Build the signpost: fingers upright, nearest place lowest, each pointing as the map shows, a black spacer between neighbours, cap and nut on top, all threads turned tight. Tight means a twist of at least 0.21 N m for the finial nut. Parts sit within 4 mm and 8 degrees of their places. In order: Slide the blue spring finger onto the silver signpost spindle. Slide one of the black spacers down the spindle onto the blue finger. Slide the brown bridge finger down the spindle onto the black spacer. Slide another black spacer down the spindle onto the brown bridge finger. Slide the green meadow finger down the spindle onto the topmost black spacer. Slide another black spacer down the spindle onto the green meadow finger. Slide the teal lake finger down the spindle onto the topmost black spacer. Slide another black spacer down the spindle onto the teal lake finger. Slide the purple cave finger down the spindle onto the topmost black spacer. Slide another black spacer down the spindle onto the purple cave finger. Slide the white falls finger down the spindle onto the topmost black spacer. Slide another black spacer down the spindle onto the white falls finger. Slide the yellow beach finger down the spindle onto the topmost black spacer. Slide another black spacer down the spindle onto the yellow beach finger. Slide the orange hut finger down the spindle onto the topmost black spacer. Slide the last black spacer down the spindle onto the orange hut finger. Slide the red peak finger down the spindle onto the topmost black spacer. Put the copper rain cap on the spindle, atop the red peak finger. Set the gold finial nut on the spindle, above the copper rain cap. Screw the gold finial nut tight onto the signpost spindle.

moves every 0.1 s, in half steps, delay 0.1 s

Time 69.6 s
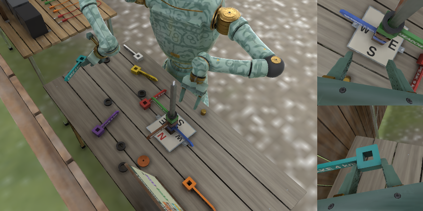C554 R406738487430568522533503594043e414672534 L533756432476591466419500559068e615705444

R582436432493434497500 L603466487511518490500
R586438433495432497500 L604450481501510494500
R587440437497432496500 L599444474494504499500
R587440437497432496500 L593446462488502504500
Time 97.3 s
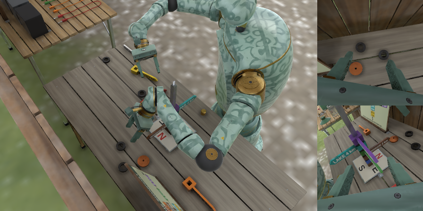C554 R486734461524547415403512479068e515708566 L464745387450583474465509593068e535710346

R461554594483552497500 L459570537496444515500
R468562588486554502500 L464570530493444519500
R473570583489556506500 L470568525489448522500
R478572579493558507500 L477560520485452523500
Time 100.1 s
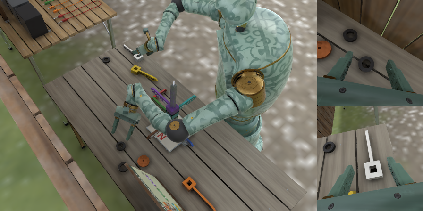C554 R468773546451567556574499567068e526719578 L450771399464567434412500547068e514724379

L490560477
L496568487500500502500
L499556494
L500538500500500500500
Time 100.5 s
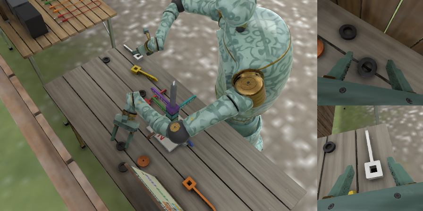C554 R468773546451567556574499567068e526719578 L448783394465566434412499547068e516729380

L500518500
L502504500500500500460
L502500500500500500460
L502500500500500500460
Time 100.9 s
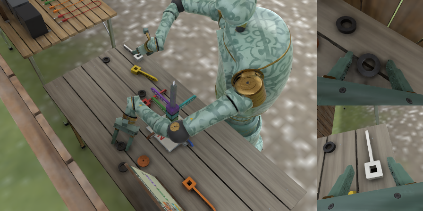C554 R468773546451567556574499567068e526719578 L448788394465566434411500547056e516731382

L500500500500500500490
L500500500500500500490
L502500500500500500490
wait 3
L500500500
hold
hold
L500474500
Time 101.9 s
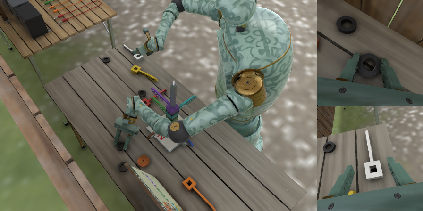C554 R468773546451567556574499567068e526719578 L448788394465566434411499547043e516731382

L498446500500502500500
L489422496494516503500e497462468
L481410495487534506500
L472410492482552511500
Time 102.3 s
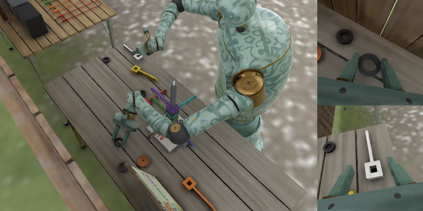C554 R468773546451567556574499567068e526719578 L446776394458564435416500554043e515727378

L466418491478564516500
L466428491479570520500
L470434493481572521500
L477440496485570521500
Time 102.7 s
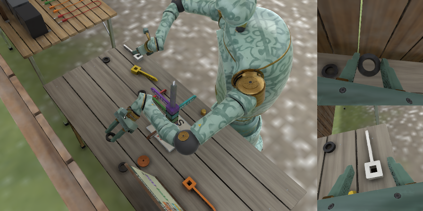C554 R468773546451567556574499567068e526719578 L440759392424548455450503587043e521717363

L483444497489568520500e564452423
L491446495491566520500
L499448494495564517500
L507450495496562515500
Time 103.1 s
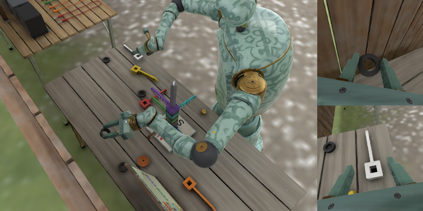C554 R468773546451567556574499567068e526719578 L437747392406532495497508600043e534708346

L517448493496560515500
L527446492498558512500
L535444490497558509500
L545442493497558505500
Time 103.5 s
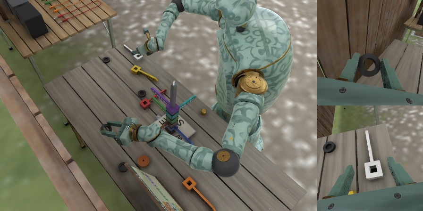C554 R468773546451567556574499567068e526719578 L441735390410524536539513591043e549703337

L556436495498556502500
L569430499496554499500
L580424505493552495500
L587422514490546489500
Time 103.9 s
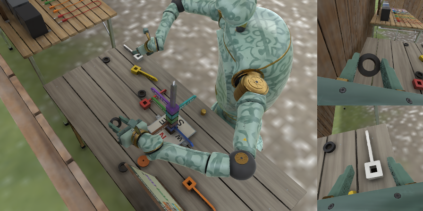C554 R468773546451567556574499567068e526719578 L455721390431525568573517567043e559698332

L589424524490540487500
L591420534488536486500
L592418542485530484500
L589420548483526483500
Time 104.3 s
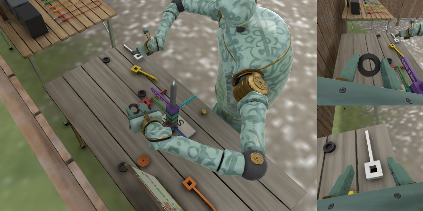C554 R468773546451567556574499567068e526719578 L474705397456537582590515542043e566694331

L588422554483522483500
L589426558483520483500
L591432560481518483500
L590444564479514485500
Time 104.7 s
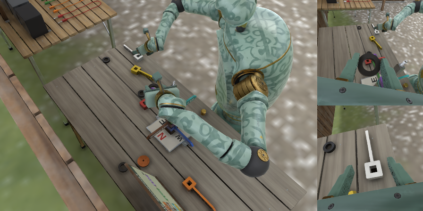C554 R468773546451567556574499567068e526719578 L494689408474552581596508525043e566689331

L584460565479512485500
L563496550484508488500
L540528534490504491500
L521546517
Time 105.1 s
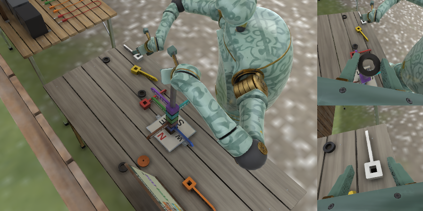C554 R468773546451567556574499567068e526719578 L509685420485565574598503517043e562682333

L509550505500502498500
L502548502
L500540500
L500522500
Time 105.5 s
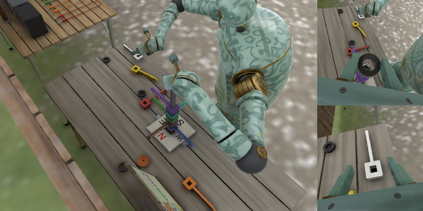C554 R468773546451567556574499567068e526719578 L511696422487566574599501516043e564686332

L502506500
hold
hold
R491518510 L500516500
R483540519 L500536498
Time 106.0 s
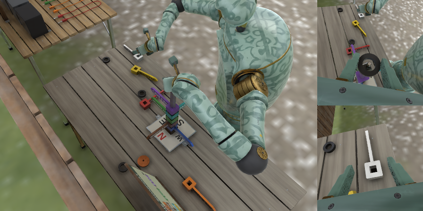C554 R468772546451567556574499567068e526719578 L511698422487566574599501516043e564687332

R485560519500500498500 L500556500
R492568511 L502572500
R497558505 L502590500
R500538500 L502600500
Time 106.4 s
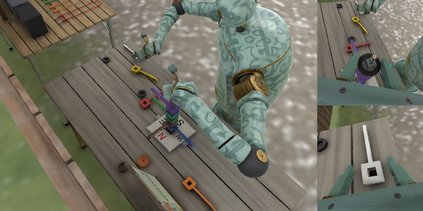C554 R465785550452567556574498567068e527724577 L511710422487566574599501516042e566691331

R502518500 L502602500
R502506500500500500460 L502592500
R500500500500500500460 L502566500
R500500500500500500460 L502540500498500500527
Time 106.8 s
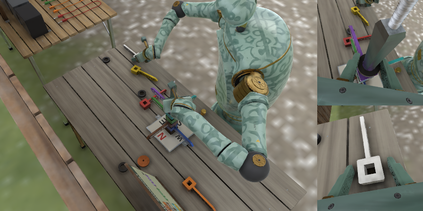C554 R465790550451567556574498567056e527726575 L510732422487566574599501516041e568697330

R500498500500500502490 L500518500
R502498500500500500490
R502498502500500500490
hold
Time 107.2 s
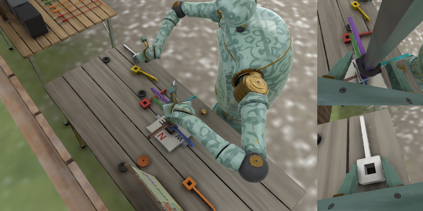C554 R465790550451567556574498567043e527726575 L510737422487566574599501516068e568698330

R500500500
L502500500
hold
hold
R500474500 L503484483
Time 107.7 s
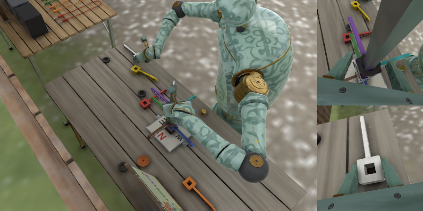C554 R465790550451567556574498567044e527726575 L511737422487566574599501516068e568698330

R500446498500498502500 L506468465
R496424487503492508500 L510458450
R491412471506482513500 L512460435500498498500
R481414448506464525500 L512484415501492492500
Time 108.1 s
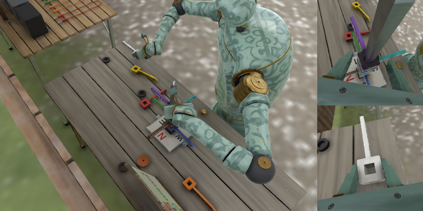C554 R464780548448565555572499569044e527723577 L512732415487566574599501516068e575699329

R476424429508450535500 L514510400500488486500
R476438417505442540500e504480512 L514526390493480483500
R477448411500438538500 L507532385485470480500
R483454408496434537500e508488509 L495532383477462482500e541512505
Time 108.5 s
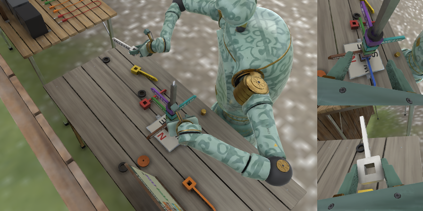C554 R459764534419548535544509589044e528718580 L515732394485568571596493526068e589703329

R489458409493434534500e511476516 L483528383473458486500e525508504
R495458408495430529500 L467524388474456492500e514502500
R501454405496428525500 L459522397477460496500e500494498
R509454405499430520500 L463518423481470497500e491494497
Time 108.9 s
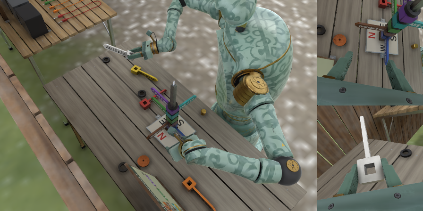C554 R456754514404525488493518598044e530713583 L511738369474581553583490555068e596704330

R515448406505430519500 L471512448488478498500
R525442409509430517500 L486506474
R534438409512432512500 L496502490496496501500
R540434412514438510500
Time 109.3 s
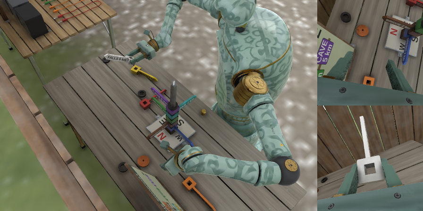C554 R459743493420513442443511581044e530705585 L505741357468585541572494569068e594703329

R545430414515440508500
R549430417517444505500
R552430423519448503500
R554428422519450503500
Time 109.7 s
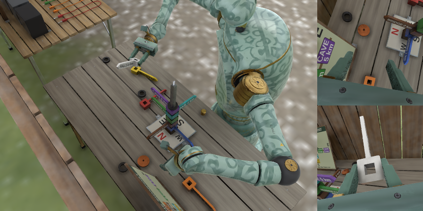C554 R468728474452518414413500549044e527697582 L505741357467586540572495569068e594703329

R556426422518450501500
R556424424518452499500
R559424425520454499500
R561426427520456501500
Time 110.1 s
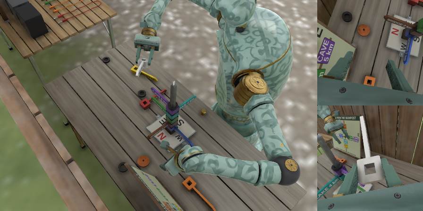C554 R480712457486531406401494513044e520689573 L505741357467586540572495569068e594703329

R561428427520456501500
R561430429520458501500
R561432429521458503500
R561438429523460504500
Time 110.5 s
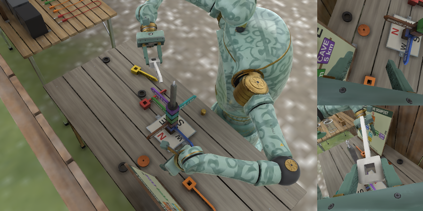C554 R493696441517545412403495478044e513678554 L505741357467586540572495569068e594703329

R560446431523462504500
R558458434521462507500
R553476439519464507500
R539508455515474506500
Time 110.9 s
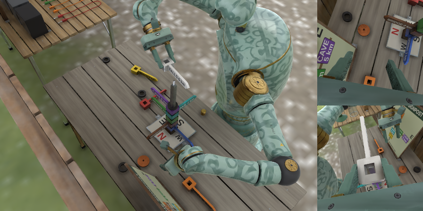C554 R506684425539560431414497449044e513666528 L505741357467586540572495569068e594703329

R526538471509484505500
R512550488
R506552497
R502546502500500500500
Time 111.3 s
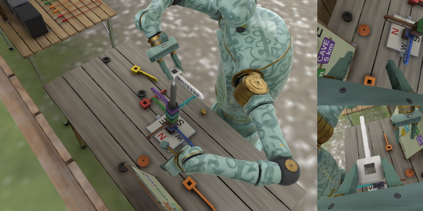C554 R512690418546567442422499437044e513666516 L505741357467586540572495569068e594703329

R500540502
R500522502
R500508502
hold
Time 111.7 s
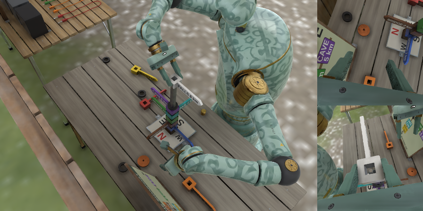C554 R512699418546567442422499437044e511670517 L505741356467586540572495569068e594703329

hold
R500510500 L484500515511496508500
R500524500 L464502530523492516500
R500538500 L446504543536488524500
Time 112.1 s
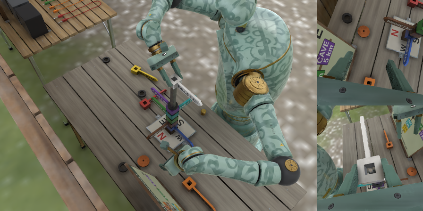C554 R512700418546567442422499437044e511671517 L504741358465583543571494570068e594704329

R500548502 L432506554546484531500
R502572502e489528506 L430510552544476533500e494518503
R502598502 L433514548542470534500
R502606500 L441522536533462529500
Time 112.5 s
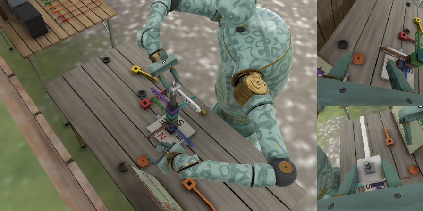C554 R512712418546567442422499437044e509676518 L490743368444559558565487575068e592706329

R500600500 L449530525522456523500e484498499
R502576502 L463528512512460514500e477484496
R500546502500500502524 L478524504505470507500e475478494
R500522502 L488516502503480504500e477480496
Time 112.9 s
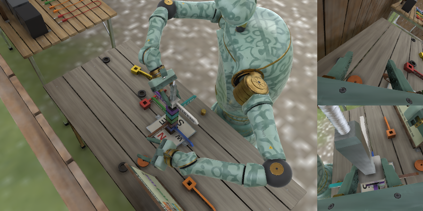C554 R512733418546567442422499437044e506688519 L478748374420537548544482588068e588706329

Re500500500 L492508501500488502500e482482499
Re500496502 L494504501500492500500e484482499
L494508501500492500500e481488497
Re500498500 L490514502498486498500e478492500
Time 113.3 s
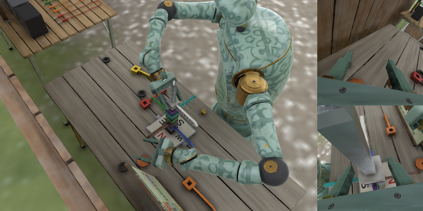C554 R512736418546567442422499437068e506689519 L476751374415536539534482592068e584702329

L484518501495478497500
L477530498492472491500
L468534493490466486500
L462542492488460476500
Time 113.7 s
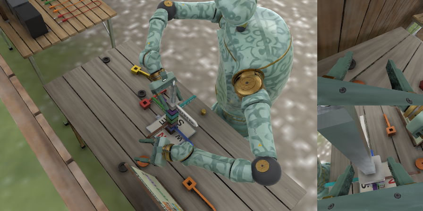C554 R512736418546567442422499437068e506688519 L472755373411539524519484597068e578702329

L458548491486458466500
L454550489487460458500
L454548491488462453500e399538537
L463536496493470461500
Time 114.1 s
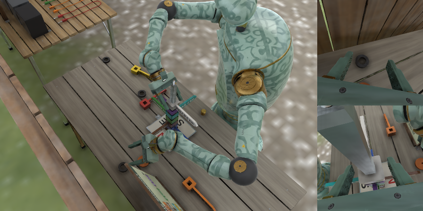C554 R512736418546567442422499437068e506688519 L463765371421561494487493599068e561710333

L475524498497480472500
L488508498500488486500
hold
hold
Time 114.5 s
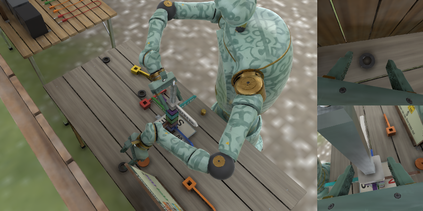C554 R512736418546567442422499437068e506688519 L457771370438576481471500596068e547714339

hold
R490482514 L487518494
R477462532 L476540492
R462450551500502500500 L477558496
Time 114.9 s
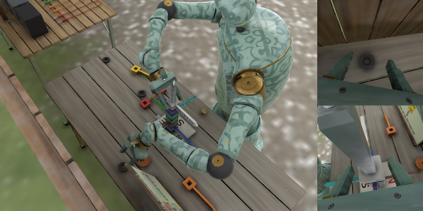C554 R511734419546567442422499437068e506688520 L456773370438576481470500595068e546715339

R454446566500506500500 L485568496
R451462585500514498500 L494558499
R450484602498522498500 L500540500
R453514607498530498500 L502518500
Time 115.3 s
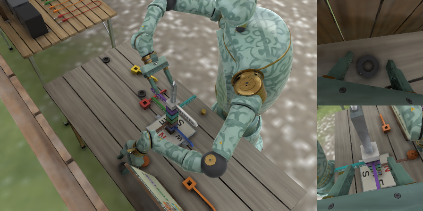C554 R501725433543567439419499442068e507683533 L452786369438576481470500595068e543721343

R459538606498534498500 L502504502500500500460
R464552601498536498500 L500498500500500500460
R466558599498538498500e541524603 L500498500500500500460
R464562601498540498500e548522595 L500498500500500500490
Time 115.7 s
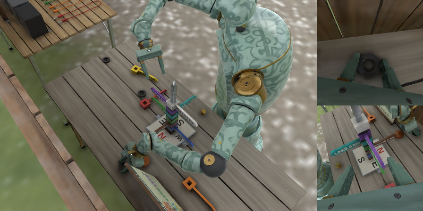C554 R492732457527565429407499464068e512687558 L452789368438576481470500595042e543722343

R462562602500540498500 L500498502500500500490
R462564600500540498500 L502498502500500500490
R460566602500540500500 L502500500
R461564606502540500500
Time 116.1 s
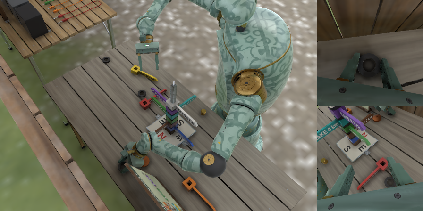C554 R484746479504564423400500494068e523693578 L452789369438576481470500595041e543722344

R463562605502540498500
R463562607502542498500
R464560611504544499500e549510539
R468556611506542499500
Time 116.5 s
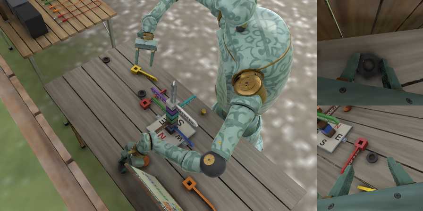C554 R475760503481564426403501525068e535700590 L452789369438576481470500595041e543722343

R473550604506540499500
R479540584504532499500
R487526557502520502500
R493512530502510502500
